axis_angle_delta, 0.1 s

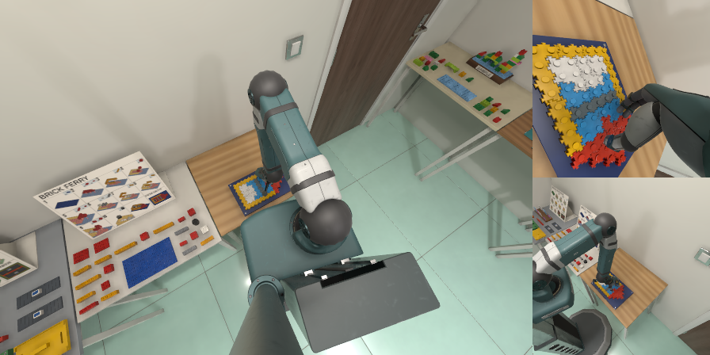R 400 41 60, -3 -32 -95, 82 53 -21, 48, tips 15 15 124, 21 78 125, 4 78 125. Base. Camera -2 157 994, 40 -11 -91, -27 -96 0

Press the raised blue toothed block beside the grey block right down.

position: 0.0 0.0 -0.1; rotation: -0.59 -0.44 0.67 0.4; gripper: 4.8; thumb: 0.0 0.0 0.0; index: 0.0 0.0 0.0; middle: 0.0 0.0 0.0
base: 0.0 0.0 0.0
